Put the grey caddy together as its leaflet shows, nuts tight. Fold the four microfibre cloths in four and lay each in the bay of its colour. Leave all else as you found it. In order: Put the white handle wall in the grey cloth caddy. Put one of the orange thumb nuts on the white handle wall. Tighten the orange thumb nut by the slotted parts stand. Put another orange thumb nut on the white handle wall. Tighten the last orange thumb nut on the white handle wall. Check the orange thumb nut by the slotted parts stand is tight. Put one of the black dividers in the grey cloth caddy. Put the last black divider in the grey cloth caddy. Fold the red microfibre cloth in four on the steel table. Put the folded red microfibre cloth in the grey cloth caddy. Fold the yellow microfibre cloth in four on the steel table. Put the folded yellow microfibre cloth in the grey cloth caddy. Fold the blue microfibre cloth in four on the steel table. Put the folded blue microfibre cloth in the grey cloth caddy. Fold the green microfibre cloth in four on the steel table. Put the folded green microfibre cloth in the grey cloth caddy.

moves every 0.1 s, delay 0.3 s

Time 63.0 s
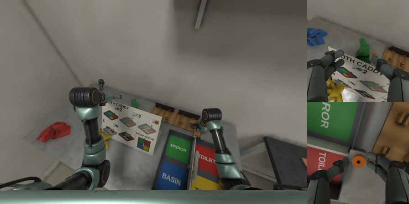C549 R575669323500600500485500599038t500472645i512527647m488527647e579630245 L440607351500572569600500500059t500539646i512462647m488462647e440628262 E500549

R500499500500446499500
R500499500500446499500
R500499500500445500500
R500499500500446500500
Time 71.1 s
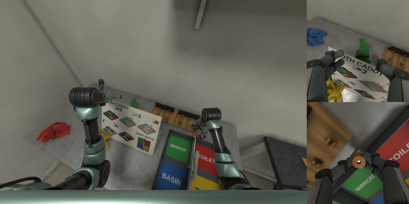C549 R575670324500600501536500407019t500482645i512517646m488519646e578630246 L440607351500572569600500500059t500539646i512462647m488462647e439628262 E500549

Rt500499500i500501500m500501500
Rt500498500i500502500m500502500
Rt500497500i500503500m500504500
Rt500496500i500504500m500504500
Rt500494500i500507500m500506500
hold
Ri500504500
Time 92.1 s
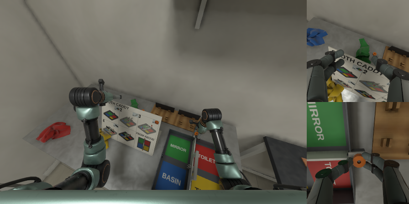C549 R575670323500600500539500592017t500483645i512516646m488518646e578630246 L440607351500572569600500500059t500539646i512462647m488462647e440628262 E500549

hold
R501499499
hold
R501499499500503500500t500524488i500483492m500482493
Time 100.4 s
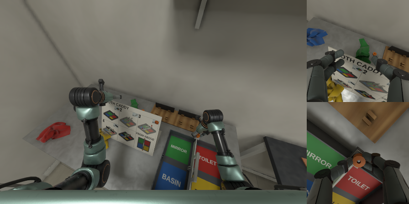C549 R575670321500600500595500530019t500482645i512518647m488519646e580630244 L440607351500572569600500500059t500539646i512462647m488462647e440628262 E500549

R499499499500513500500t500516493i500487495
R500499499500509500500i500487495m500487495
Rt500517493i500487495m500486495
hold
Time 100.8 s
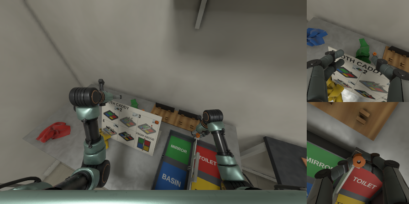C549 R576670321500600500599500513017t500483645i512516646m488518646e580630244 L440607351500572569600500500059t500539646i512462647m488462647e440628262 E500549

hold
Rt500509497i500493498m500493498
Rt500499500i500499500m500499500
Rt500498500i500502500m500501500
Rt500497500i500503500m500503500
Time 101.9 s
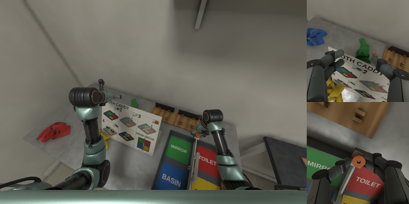C549 R576670321500600500600500507034t500474645i512525646m488526647e580630244 L440607351500572569600500500059t500539646i512462647m488462647e440628262 E500549

Ri500498500
R499499499
Ri500498500
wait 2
R500497499 L500498499
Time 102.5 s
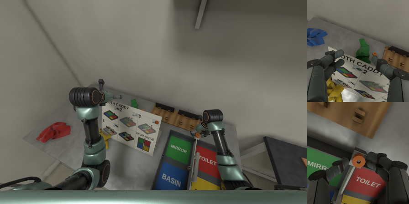C549 R576670321500600500600500507040t500471645i512528646m488528647e580630244 L440607351500572569600500500059t500539646i512462647m488462647e440628262 E500549

R500493499e500494501 L500493499e501494500
R500486499e500486501 L500486499e500486500
R500479499e500479501 L500479498e500479500
R500474499e501477501 L499474498e500477502
R500471499e501477502 L499471498e500475505
R500473499e501477502 L500473499e500476504
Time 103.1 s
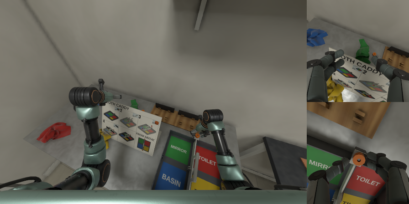C549 R576669321500600500600500507040t500471645i512528646m488528647e580628244 L440607351500572569600500500059t500539646i512462647m488462647e440626262 E500549

R499477499e500478501 L500477499e500478501
R499477499e500478501 L500478499e500478500
R499477499e500478501 L499478499e500478500
R500478499e500478501 L499478499e500478500
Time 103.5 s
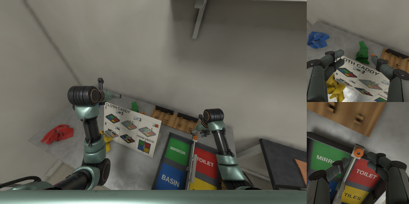C549 R576668321500600500600500507040t500471645i512528646m488528647e580628244 L440606351500572569600500500059t500539646i512462647m488462647e440626263 E500549

R500477499e500478501 L500477499e500478501
R500478499e500478501 L500477499e501478500
R500477499e500478501 L500477499e500478500
R500478499e500478501 L500478498e500479500
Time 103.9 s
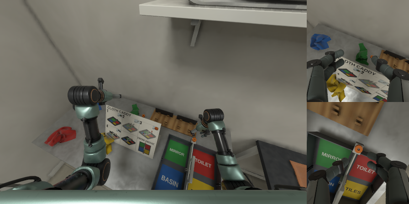C549 R575668321500600500600500507040t500471645i512528646m488528647e580629244 L440606351500572569600500500059t500539646i512462647m488462647e440627263 E500549

R500478499e500478501 L500478498e500479499
R499482499e499478500 L499482499e500480496
R499488499e498483499 L499488499e500484495
hold
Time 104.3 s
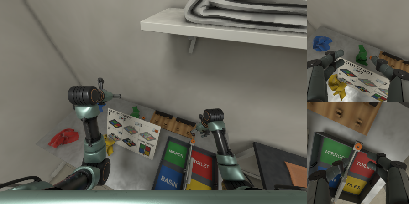C549 R576668321500600500600500507040t500471645i512528646m488528647e580628244 L440606351500572569600500500059t500539646i512462647m488462647e440626263 E500549

hold
hold
hold
hold
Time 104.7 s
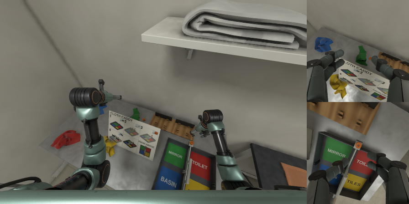C549 R575670321500600500600500507040t500471645i512528646m488528647e580630244 L440608351500572569600500500059t500539646i512462647m488462647e440628262 E500549

R503499502500479500500t500498500i500502500m500502500
R506500505500457500500
R507500507500447500500
R507501508500445500500
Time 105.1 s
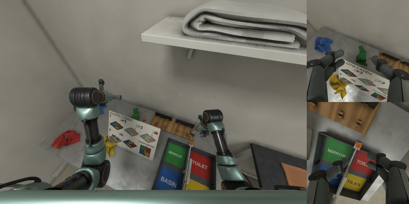C549 R575670321500600500600500509040t500471645i512528646m488528647e580630244 L440607351500572569600500500059t500539646i512462647m488462647e440628261 E500549

R507501508500445500500
R507501507500445500500
R507501507500445500500
R507501506500445500500
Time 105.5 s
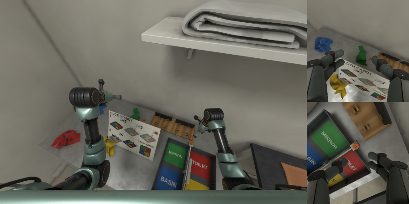C549 R578671325500600500567500574043t500469645i512530646m488530647e582628247 L440607351500572569600500500059t500539646i512462647m488462647e440628262 E500549

R507500507501445500500
R507501507501445500500
R506501507500445500500
R506501507500445500500
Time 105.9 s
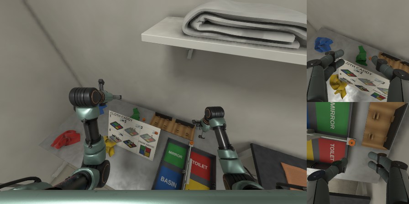C549 R581671327500600499507501600043t500469645i512530646m488530647e583628249 L440607351500572569600500500059t500539646i512462647m488462647e440628262 E500549

R507500508500446500500
R507501507500446500500
R507501507501446500500
R507501507501446500500
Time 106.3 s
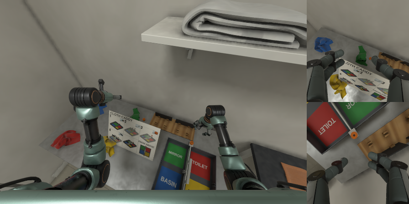C549 R584672331500600500428500569043t500469645i512530646m488530647e585626253 L440607351500572569600500500059t500539646i512462647m488462647e440628262 E500549

R507501507500445500500
R506501507500446500500
R506501507501446500500
R507501507501446500500
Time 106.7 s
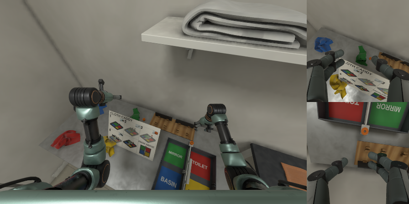C549 R587673335500600500400500500043t500469645i512530646m488530647e586625256 L440607351500572569600500500059t500539646i512462647m488462647e439628262 E500549

R507500507500445499500
R506500506500449499500
R503500504500467500500
R501499501501487500500
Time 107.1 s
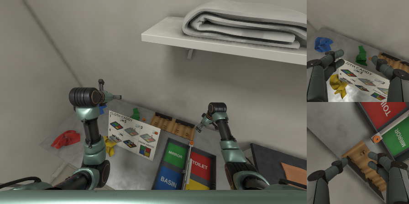C549 R590674338499600500428499431043t500469645i512530646m488530647e586623259 L440607351500572569600500500059t500539646i512462647m488462647e440628261 E500549

hold
hold
R500499499500500500500
R500499499
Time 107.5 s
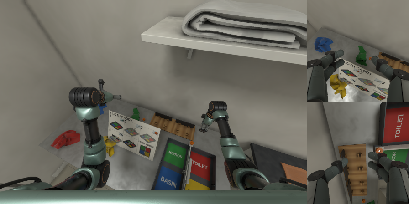C549 R592674340500600500460500408043t500469645i512530646m488530647e587623260 L440607351500572569600500500059t500539646i512462647m488462647e440628261 E500549

B501502500
B503507500
B506515500
B509524500
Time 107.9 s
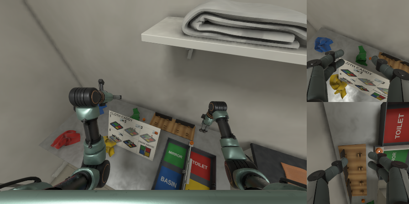C549 R592674340500600500460500408043t500469645i512530646m488530647e586623260 L440607351500572569600500500059t500539646i512462647m488462647e439628262 E500549

B512533500
B515541500
B518546500
B521553500
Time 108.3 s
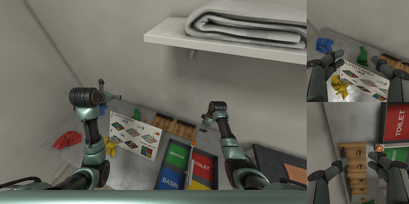C549 R591675340499600500460500408043t500469645i512530646m488530647e582623262 L439607351500572569600501500059t500539646i512462647m488462647e435628263 E500549

B523558500
B524562500
B526566500
B526568500
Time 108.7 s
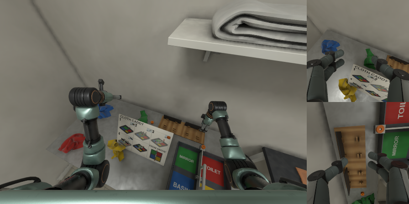C549 R591674340500600500460500408043t500469645i512530646m488530647e583623262 L440607351500572569600500500059t500539646i512462647m488462647e436628263 E500549

B527571500
B527571500
B526568500
B526568500
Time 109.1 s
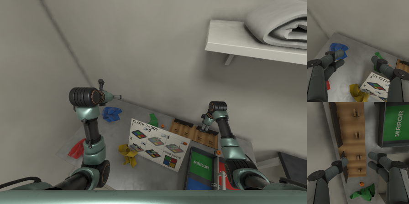C549 R591675340500600500460500408043t500469645i512530646m488530647e582623262 L440607351500572569600500500059t500539646i512462647m488462647e435628263 E500549

B525565500
B523560500
B522557500
B520550500
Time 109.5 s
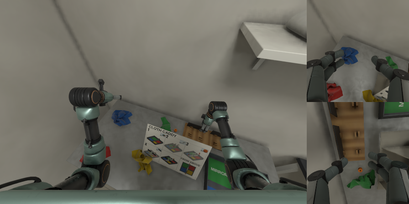C549 R592674339500600500460500408043t500469645i512530646m488530647e584623261 L440607351500572569600500500059t500539646i512462647m488462647e437628262 E500549

B517542500
B514537500
B510529500
B507520500
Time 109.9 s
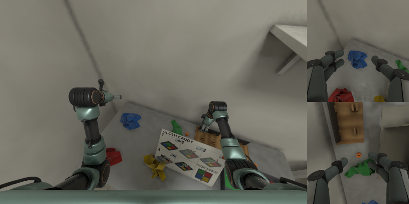C549 R592674339500600500460500408043t500469645i512530646m488530647e588623260 L440608351500572569600500500059t500539646i512462647m488462647e441628261 E500549

B505511500
hold
hold
hold
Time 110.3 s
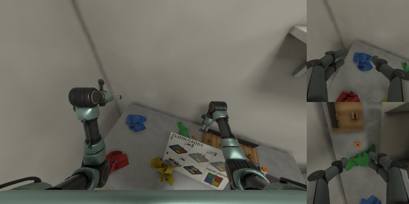C549 R592674339500600500460500408043t500469645i512530646m488530647e588623260 L440608351500572569600500500059t500539646i512462647m488462647e441628261 E500549

hold
hold
hold
R498508499500503500500t500501500i500499500m500498500
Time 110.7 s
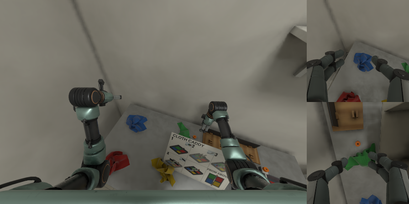C549 R592674339500600500460500408043t500469645i512530646m488530647e586623260 L440607351500572569600500500059t500539646i512462647m488462647e439628261 E500549

R499520499500505500500t500507499i500494499m500494499
R499530499500508500500t500503500i500497500m500497500
R499534500500509500500t500510498i500492499m500492499
R499537500500510500500t500497501i500501501m500502501
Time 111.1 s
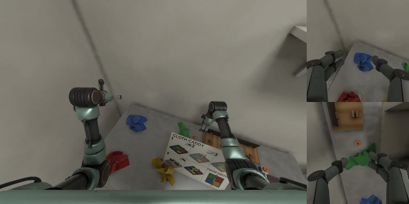C549 R592677340500600500458500409042t500470645i512530646m488529647e586623260 L440607351500572569600500500059t500539646i512462647m488462647e440628262 E500549

R498537500501510499500
R498537500501508499500m500504500
R498536500500506500500i500502500
R499537499500503500500
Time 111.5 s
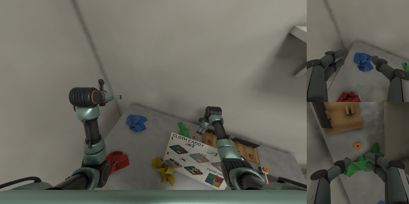C549 R591692340500600499447499415033t500475645i512525646m488525647e581624262 L440607351500572569600500500059t500539646i512462647m488462647e439628262 E500549

R500536499
R500530499
R500521499
R500511498
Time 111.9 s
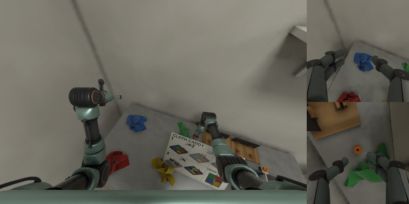C549 R591707340500600499441499419040t500471646i512527647m488528646e578623267 L440607351500572569600500500059t500539646i512462647m488462647e440628261 E500549

hold
hold
hold
R500503499t500501500
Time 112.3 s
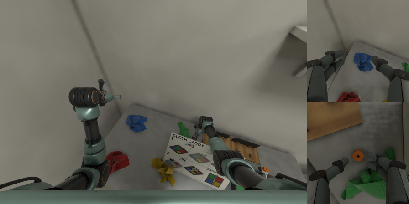C549 R591715340500600500441500419040t500471646i512528647m488528646e577622270 L440607351500572569600500500059t500539646i512462647m488462647e440628261 E500549

R500507500t500505499i500497499m500497500
R500508500501501500500t500502500i500499500m500499500
R500508499t500505499i500496500m500496500
R500508498t500499500i500500501m500500501
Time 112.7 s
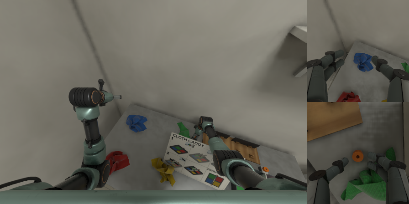C549 R591717340500600500441500419039t500471646i512528647m488528646e577621271 L440607351500572569600500500059t500539646i512462647m488462647e440628262 E500549

R500507499
R500504498i500501500m500501500
R499501499
Ri500501500
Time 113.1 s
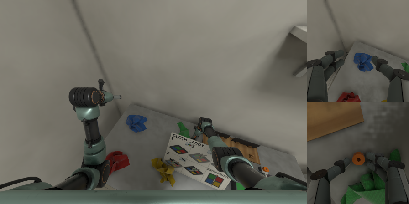C549 R591720340500600500440500420033t500475645i512525647m488525646e576620273 L440607351500572569600500500059t500539646i512462647m488462647e440628261 E500549

hold
Rt500503500i500496500m500496500
Rt500504500
Rt500504500
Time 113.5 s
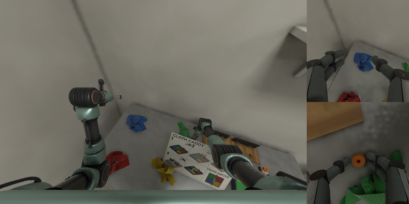C549 R591721340500600500440500420036t500473645i512526646m488526646e576619275 L440607351500572569600500500059t500539646i512462647m488462647e440628262 E500549

R500500499t500504500i500496500m500496500
Rt500504500i500496500m500496500
Rt500504500i500496500m500496500
Rt500504500i500496500m500496500
Rt500499500i500501500m500496500
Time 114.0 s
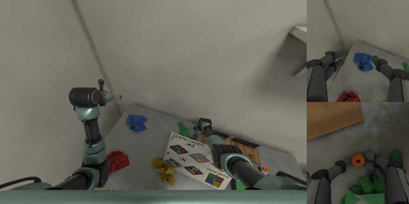C549 R591721340500600500440500420027t500478645i512522646m488522646e576619275 L440607351500572569600500500059t500539646i512462647m488462647e440628262 E500549

Rt500499500i500501500m500501500
Rt500503499i500498499m500499499
Rt500508498i500495499m500497499
hold
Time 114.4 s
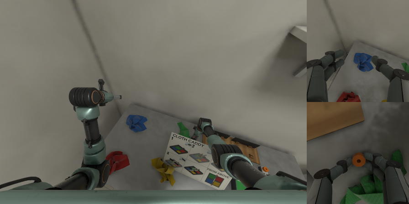C549 R591721341500600500440500420023t500479645i512520646m488519646e576619275 L440607351500572569600500500059t500539646i512462647m488462647e440628262 E500549

Rt500506498m500496499
Ri500495499
hold
Rm500496499
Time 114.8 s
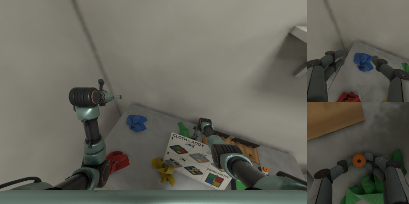C549 R591721341500600500440500420021t500481645i512520646m488519646e576619275 L440607351500572569600500500059t500539646i512462647m488462647e440628262 E500549

hold
R500499498
R500496498
R500492498
R500489498
R500488499t500503499i500497499m500498499
R499488499
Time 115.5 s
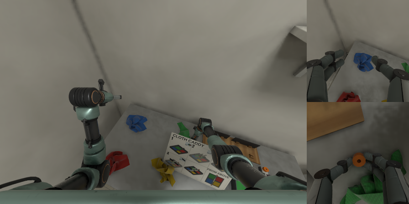C549 R591720340500600500440500420021t500481645i512520646m488518646e576620273 L440607351500572569600500500059t500539646i512462647m488462647e440628261 E500549

R499486499
R500482498
R500477499
R500471499
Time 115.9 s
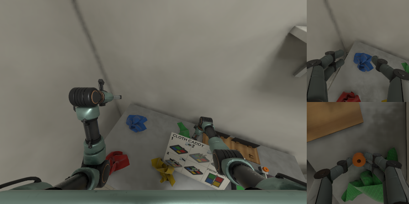C549 R591715340500600500440500420021t500481645i512520646m488519646e577622269 L440607351500572569600500500059t500539646i512462647m488462647e440628262 E500549

R500466499
R500461499
R499458499t500504499i500496499m500497500
R500456499t500505499i500495499m500496500
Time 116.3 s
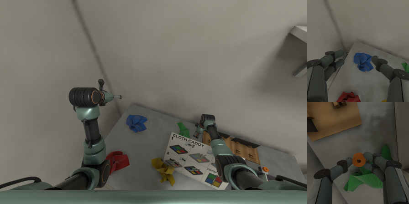C549 R591704340500600501440501420021t500481645i512520646m488519646e579624264 L440607351500572569600500500059t500539646i512462647m488462647e439628261 E500549

R500458499
R500461499t500506498m500496499
R499466500i500495499m500495499
R499472499m500496499
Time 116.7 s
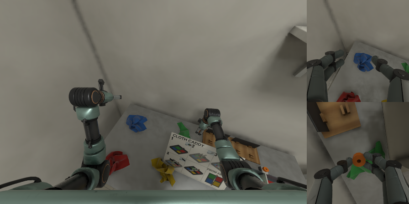C549 R591687340500600501440501420021t500481645i512520646m488518647e583624260 L440607351500572569600500500059t500539646i512462647m488462647e440628262 E500549

R499480499t500504499m500497499
R500488499i500496499
hold
hold
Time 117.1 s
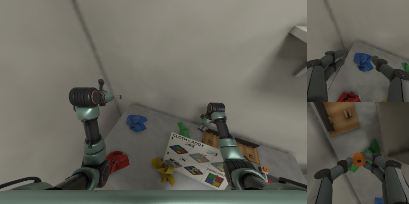C549 R591676340500600501440501420021t500481645i512520647m488518647e586623260 L440607351500572569600500500059t500539646i512462647m488462647e440628261 E500549

hold
B499497500
B495491500
B490481500
B485470501
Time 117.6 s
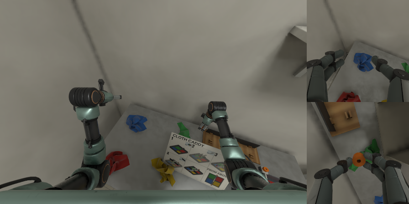C549 R591675340500600500440500420021t500481645i512520647m488518647e586623260 L440607351500572569600500500059t500539646i512462647m488462647e440628261 E500549

B481461501
B476453500
B472446500
B471442501
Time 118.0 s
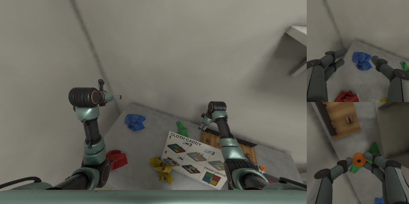C549 R592675339501600500440501420021t500481645i512520647m488518647e588623259 L441608350500572569600500500059t500539646i512462647m488462647e442628260 E500549

B469438501
B468437501
B468437501
B470440501
